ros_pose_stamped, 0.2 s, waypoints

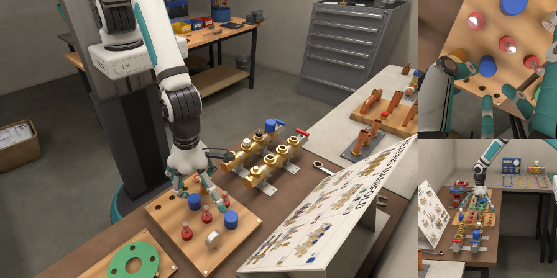R 608 -103 88, 0 0 -100, -27 -96 0, 48, tips 0 -32 147, 113 -36 129, 19 26 146, -19 26 146, -113 -37 129. Base. Camera 997 -326 585, -64 47 -61, 62 78 -5
pose: {position: {x: 0.6080, y: -0.1033, z: 0.0878}, orientation: {x: -0.990, y: 0.138, z: 0.000, w: 0.000}}
gripper: {position: 0.0476}
thumb: {thumb_x: 0.0000, thumb_y: -0.0319, thumb_z: 0.1468}
index: {index_x: 0.1127, index_y: -0.0363, index_z: 0.1292}
middle: {middle_x: 0.0185, middle_y: 0.0256, middle_z: 0.1463}
ring: {ring_x: -0.0186, ring_y: 0.0260, ring_z: 0.1464}
little: {little_x: -0.1126, little_y: -0.0368, little_z: 0.1292}
base: {forward: 0.0000, left: 0.0000, turn_left: 0.000}

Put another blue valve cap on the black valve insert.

pose: {position: {x: 0.6083, y: -0.1038, z: 0.0624}, orientation: {x: -0.990, y: 0.138, z: 0.001, w: 0.001}}
gripper: {position: 0.0475}
thumb: {thumb_x: 0.0000, thumb_y: -0.0316, thumb_z: 0.1469}
index: {index_x: 0.1125, index_y: -0.0361, index_z: 0.1294}
middle: {middle_x: 0.0179, middle_y: 0.0252, middle_z: 0.1462}
ring: {ring_x: -0.0181, ring_y: 0.0254, ring_z: 0.1464}
little: {little_x: -0.1121, little_y: -0.0362, little_z: 0.1298}
base: {forward: -0.0001, left: 0.0000, turn_left: 0.000}
